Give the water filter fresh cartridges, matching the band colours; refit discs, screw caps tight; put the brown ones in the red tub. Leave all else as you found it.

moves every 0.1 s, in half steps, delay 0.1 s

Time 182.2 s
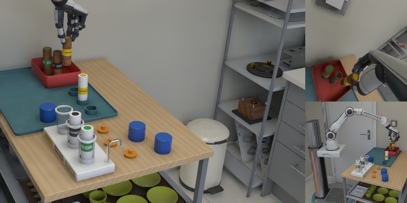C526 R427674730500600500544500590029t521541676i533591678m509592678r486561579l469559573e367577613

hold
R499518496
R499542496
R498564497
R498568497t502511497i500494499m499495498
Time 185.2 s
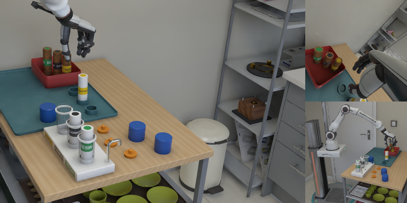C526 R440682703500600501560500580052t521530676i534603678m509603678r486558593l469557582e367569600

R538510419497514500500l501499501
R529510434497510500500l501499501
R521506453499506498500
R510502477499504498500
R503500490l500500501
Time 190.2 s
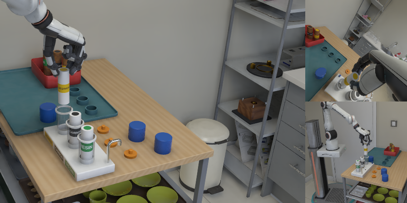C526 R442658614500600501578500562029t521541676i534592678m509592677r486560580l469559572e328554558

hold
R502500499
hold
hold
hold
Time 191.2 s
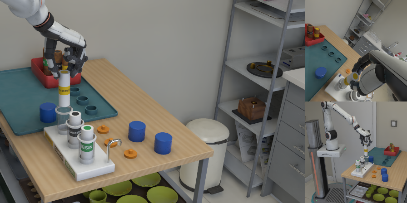C526 R442661615499600500578501562029t521541676i534592678m509592677r486560580l469559572e330554559

R500568500
R500568500
R499566498
R500554497
R500542497
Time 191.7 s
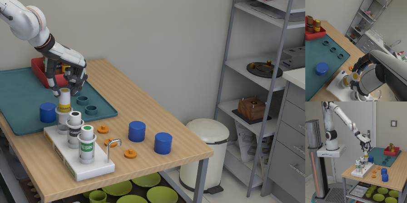C526 R442679615499600500578501562029t521541676i534592678m509592677r486560580l469559572e340554563

R499530498
R497522500
R500512500
R500502500
hold
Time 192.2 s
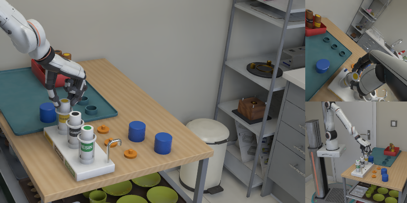C526 R442687614499600500578501562029t521541676i534592678m509591677r486560580l469559572e346555564

hold
Rt501508498i499496499m500497499r500501499
R500502500500498500500t500503500i500499500m500499500
Rt500499500i500501500m500501500r500499500
Rt500499500m500502500r500499500
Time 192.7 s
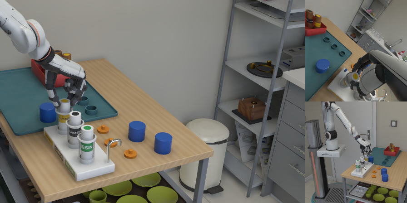C526 R442687614500600500578500563030t521541676i533592678m509592677r486561579l469559572e346555564

R499500498500498500500t500499500i500502500m500503500
R499496498t500498500i500503500m500504501
R498478501t500495500i500507500m500507501r500500502l500499502
R501458502500502500500t500494500r500499502
R512446506t500496500m500504500r500498508l501498507
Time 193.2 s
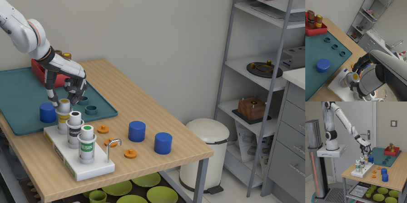C526 R442685614499600500577500564038t521537676i534596678m509596678r486559580l469559573e345554564

R530448515500498500500r500499506l501498505
R558472531500494500500r500499504
R578506543500494500500r500500503l501498504
R578542543500494500500l501498504
R565564537500494500500r500500503
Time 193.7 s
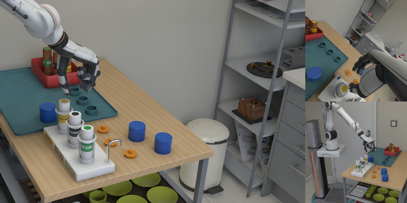C526 R454677621500600500576500565046t521533676i534600678m509600678r486557588l469556580e351555566

R555580530502494499500r500500503l500500502
R546586525503496498500r500500503l500501502
R540588522502496496500r500500503
R537582521502496496500
R529566518502496496500
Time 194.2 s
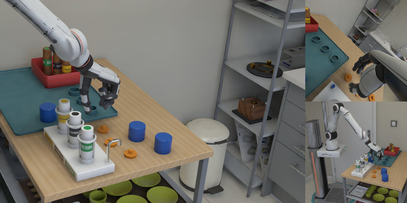C526 R469699629498600499572502570046t521533676i534600678m509600678r486557593l470555584e377565576

R522546511
R511520504
R503504500502500496500
hold
R499498498502500499500
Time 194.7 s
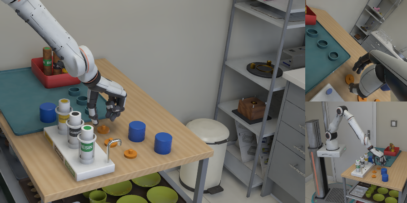C526 R474710632499600499570501571046t521533676i534600678m509600678r486557594l470555584e386572580

hold
hold
hold
hold
R497496500
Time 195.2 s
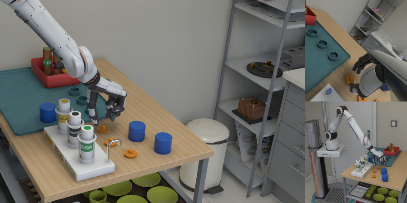C526 R474710632500600500570500571046t521533676i534600678m509600678r486557594l470555584e386572580

hold
R497496500
hold
hold
hold
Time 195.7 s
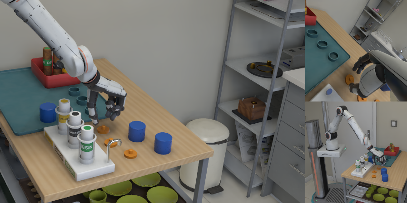C526 R474710632500600500570500571046t521533676i534600678m509600678r486557594l470555584e386571580

Rt501505500i500494500m500495500
R499502498t501511500i500488500m500489500
R500514497t500511500i500488500m500488500
R500528497t500508500i500494500m500495500
R500530497t500503500i500497500m500496500
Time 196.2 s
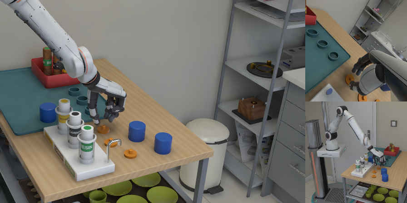C526 R474712632500600500570500571027t522542676i534590678m509590678r486557594l470555584e387572580

R499524498t500498500m499500500
R499510498t500504499i499495499m500496499r500500499l501500499
Rt500501500i500499500m500499500r499500500l501500500
Rt500504499i500498499m500498499
Rt501509498i500496499m500496499r500500496l500501497
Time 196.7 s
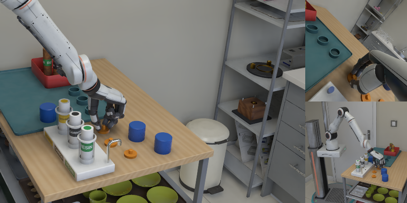C526 R474717632500600500570500571018t522547676i533585678m509586677r486557593l470555584e390575581

Rt500501500i500497500m500498500r500500501l500500501
Rt500501501i500497501m500497501r500500501l500500501
Rt499499502i500497501m500497501
R497498500500498500500t500502501m500496501
Rt500504500m500497500
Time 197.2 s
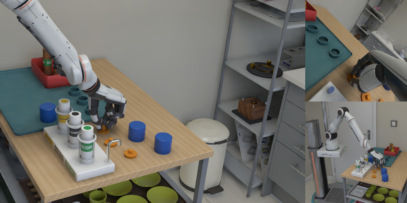C526 R474717632500600500570500571011t522550676i534581678m509582678r486557594l470555585e390575581

Rt500504499i500498499
R499498498500498500500t500507498i499495499m500497499r500500497l501501497
Rt501508497i499494498m500496498r500500496l501501496
Rr500500496
R499496498500502500500t501507498r500500496l501501496
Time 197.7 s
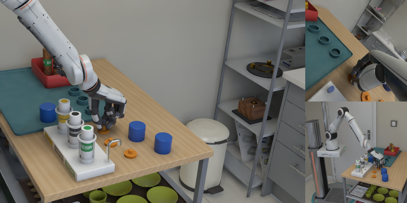C526 R474717632499600500569500572004t521553676i533578678m509579678r486557591l470556582e390575581

R499490498500504500500r500500496
R497476500r500501496l501501497
R493462498500502500500r500501496l500501497
R483440491500504500500
R471422482500504500500r500501496l500501497
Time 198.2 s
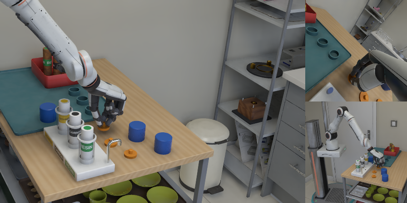C526 R474712632500600500571500571004t521553676i533577678m509579677r486558585l470558577e387572580

R460412478500504500500
R454416475498506501500r500501497l500501497
R453416473498506501500r499502498
R452416472500504503500
R451416470500504503500
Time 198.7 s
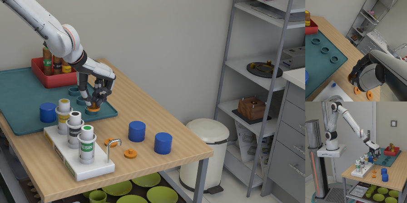C526 R464690626501600501574499567004t521553676i533577678m509579677r486559581l469559573e366560572

R448422470497506502500
R437442466
R429464459498504504500
R439482465500504503500
R454490475
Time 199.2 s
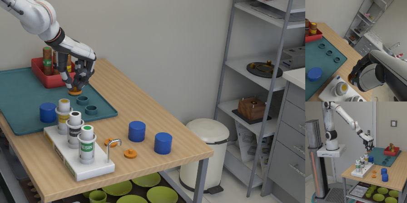C526 R448672617501600501578499563004t521553676i533577678m509579677r485560580l469559572e341554563

R476496486498500504500
hold
hold
hold
hold
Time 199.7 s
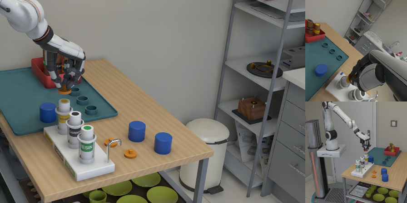C526 R442670614500600500578500562004t521553676i533577678m509579677r485560580l469559572e334554561

hold
hold
hold
R506522508492500509500
R513542513485500517500
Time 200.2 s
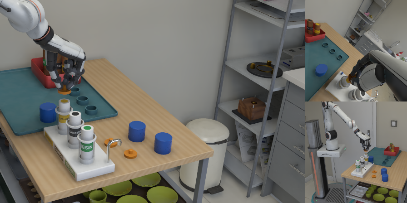C526 R442670614499600500578500562004t521553676i533577678m509579677r485560580l469559572e334554561

R512544511485500520500
R505530503490500513500
R498514497494500505500
R491504495500500500500
R489500493508500491500
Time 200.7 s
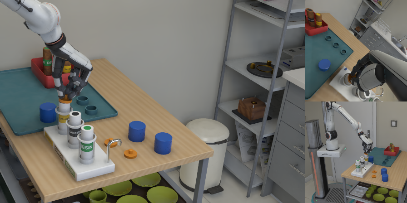C526 R443679615486598489577518562004t521553676i533577678m509579677r485560580l469559572e348555566

R489504493512500483500
R493506495513500482500
R496508495513500484500
R498504497508500491500
R499502498
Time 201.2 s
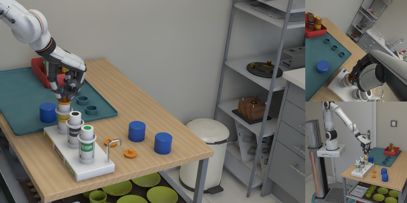C526 R442681614499600499578502563004t521553676i533577678m509579677r485560580l469559572e342554563

hold
hold
R499500498500502500500t501506498i500497499r500501499
Rt500502500i500499500m500499500
Rt500499500i500501500m500501500r500499500
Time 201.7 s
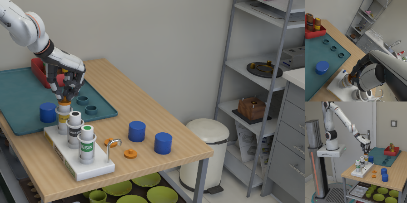C526 R442681614500600500578500562003t521553676i534577678m509579677r485560580l469559572e341554563

Rt500499500i499502500r500499500
R500500500500502500500t500498500i500502500m500502500
R500498500t500497500i500503500m500503500
R499480498500504500500t500494500i500507500m500506500r500500502l500499502
R499460498500508500500m500506500r500499502
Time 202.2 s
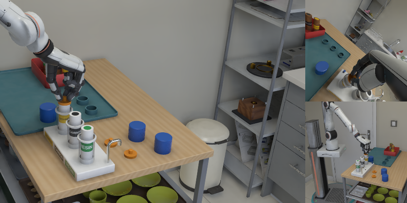C526 R442681614500600500579500561009t521551676i534580678m509581678r486560580l469559572e341554563

R507448499500514500500t500498500r500498508l501497507
R519452498500520500500r500499506l501498504
R540472496500524500500r500499504l502497505
R556496494498528501500r500500503l501498504
R562512494498530501500
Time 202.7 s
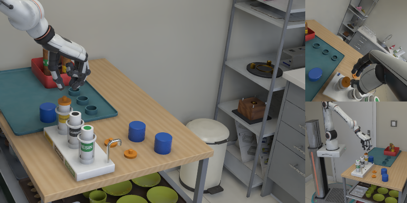C526 R446670614500600501588499548019t521547676i533586678m509587678r486558587l469556579e336554561

R556518496499528498500t500499500r500500503
R545526495499524498500r500500503l500500502
R539534494499522498500r500500503
R536544497499522496500r500500503l500501502
R534548498499520496500
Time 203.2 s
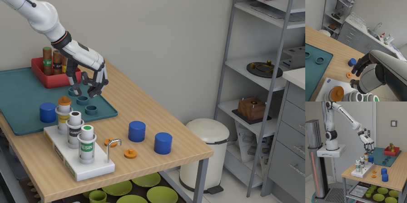C526 R460677613498600501597502525020t521546676i533586678m509587678r486558592l469554583e350555567

R532550495499520498500
R532550495499522498500
R536554497500524497500
R540564496500526497500
R545574495499528498500
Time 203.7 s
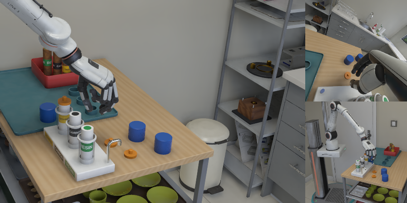C526 R470691612499600501600501504020t521546676i533586678m509587678r486558594l469555584e365560574

R547578495499528498500
R540566496500524497500
R529548498499516496500
R513522497498508497500
R502506499
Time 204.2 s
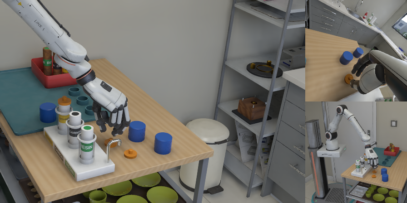C526 R481709611499600501598501482020t521546676i533586678m509587678r486558594l469555584e382570582

hold
hold
R497514500
R498530501
R500532500
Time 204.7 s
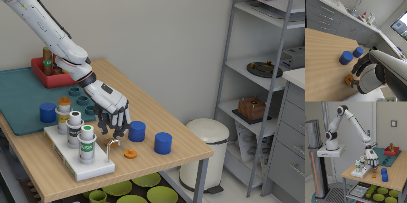C526 R482711611500600500598500481020t521546676i533586678m509587678r486558594l469555584e384571583

R499524498502500499500
hold
R497502500
hold
hold
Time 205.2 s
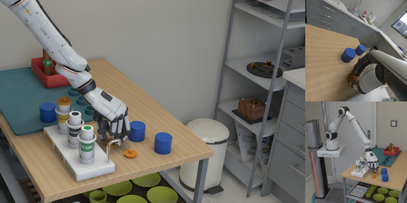C526 R482717611500600500598500481020t521546676i533586678m509587678r486558594l469555584e387574584

Rt500502500i500498500m500498500
Rt500504500i500496500m500496500
R499498498500498500500i500495500m500496500
Rt500504500i500495500m500496500
Rt500504500i500496500m500496500
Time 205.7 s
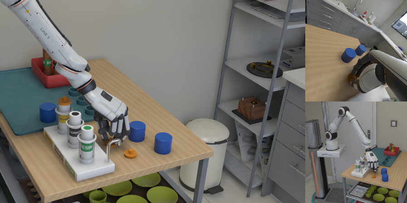C526 R482717611500600500598500482013t521549676i533583678m509584678r486558594l469555584e387574584

hold
R499498498500498500500t500501500m500499500
Rt501504499i499497499m500499499r500500497l501501498
R499496498500502500500t500502499i500498499m500500499r500500496l501501496
R497490500t500503499i500497499m500499500r500500496
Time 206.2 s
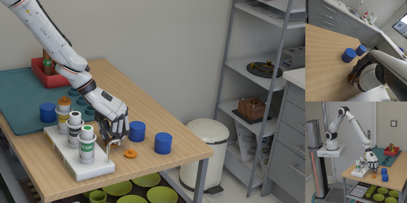C526 R482717611500600500599500483007t521552676i534580678m509580677r486558593l470555584e387574584

R497472500500496500500t500503499r500500496l500501496
R495452497500488500500t501504499m500498500r500500496l500501497
R487430490500480500500t501505499i499497499m500498499r500500496l500501497
R478416485500472500500t501506499m500497499r500501496l500501497
R472420481500472500500t501506498i499496499r500501496l501501497
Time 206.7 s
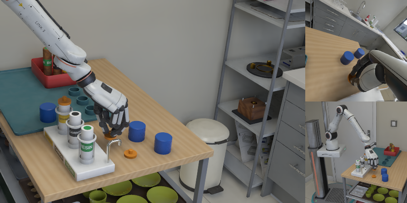C526 R481707611500600500600500490005t521553676i534579678m509579677r486558587l470557578e381568580

R469434481501476502500t501507498r500501496l501501497
R471448482500480503500r499501497l500501497
R475454484500484503500t501507498i499495498m499497498r499501497
R476458486501486502500r499502498
R474458487501486502500
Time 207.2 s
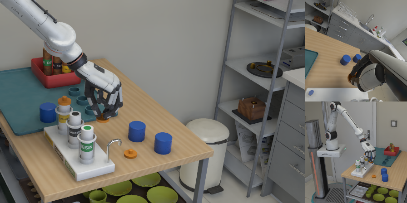C526 R474689606500600500599500512004t521554676i534578678m509579677r486559581l469559573e365559571

R475458484500486503500
R476458486500484503500
R473458486501482502500
R469456484501482502500
R461462477500480503500
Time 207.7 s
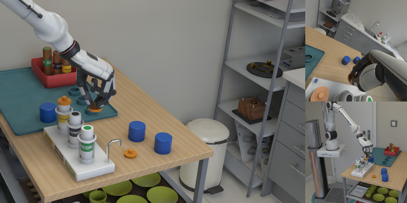C526 R468678602501600500596499526003t521554676i534578678m508578676r485560580l469559573e353556566

R451476470500478503500
R448484467501478502500
R452488469501482502500
R467494481500488503500
hold
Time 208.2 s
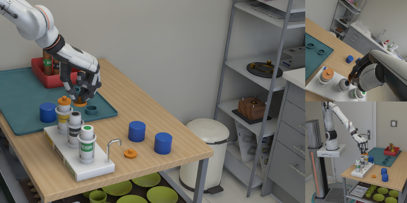C526 R456670594501600500590499544003t521554676i534578678m508578676r485560580l469559573e339554562

Ri499496499m500498500r500501499l500501499
R499500498t501504499i499497499m500499500
R499500498r500501500l501500500
R504514502497500510500r500500501l501499501
R512536508493500521500t501505499
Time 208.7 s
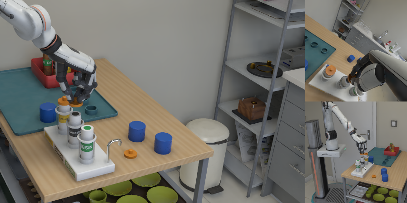C526 R454671594500600500589500546004t521553676i534578678m508578677r486561580l469560572e338554561

R512544508491500525500
R509536505492500519500i499496499l501500501
R502518499495500509500t501506498m500498499l501500500
R491506495r500500499
R486502496505500493500t501505499m500499500
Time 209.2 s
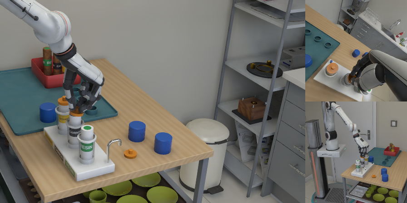C526 R455679595483598494587518545003t521553676i534578678m508578677r486561581l469559573e353556564

R489504496509500483500t501504499r499500500l500500501
R492504496511500478500r500500501
R493506498509500480500
R496506498504500486500
R498502497502500493500i499497499
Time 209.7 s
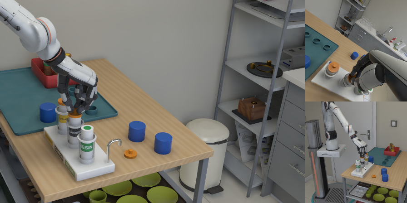C526 R454681594496600500589503546004t521553676i534578678m508578677r486560581l469559574e346555563

Rt501504499r500499501l501499501
hold
Rt501503499i499498499r500499501l501499501
Rt500501500i500499500r500501500
R498502501500502500500t500499500i501500500m500501500r500501499l500501499
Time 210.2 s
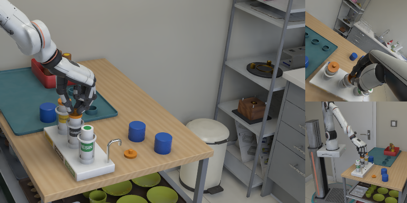C526 R454681594499600501589500546004t521553676i534578678m508578677r486559583l469558575e345554562

Rt500499500i500501500
Rt500498500i500502500m500502500
Rt500497500i499503500m500503500
R499500498500502500500t500495500i500505500m500505500
R499486498t500493500i500509500m500507500r500497504l500499502
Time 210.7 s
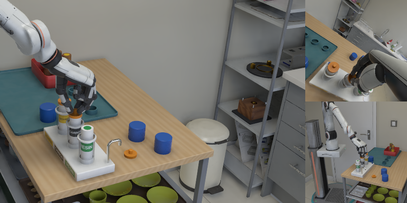C526 R454681594499600501589500545007t521551676i534579678m508580677r486560582l469559574e345554562

R500466500t500496500i500509500r500498506l501496505
R516452500t501499500i500504500l501498504
R534450501498504501500i500499500r499500505
R560472501498508501500i500498500r499501504l501500502
R579502503500510500500r500500503l500500502
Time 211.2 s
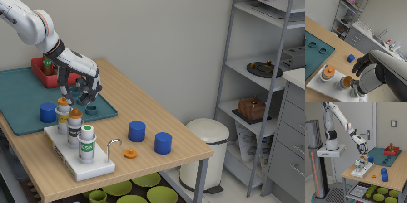C526 R457672594499600501590500544020t521546676i534588678m508587677r486558588l469556578e342554562

R585534504500512500500r500500503l500500502
R577556503499512498500l500500502
R567570503499512496500r500499502l501500502
R562574504499512496500r500499502l501500502
R559576504500514497500l501500502
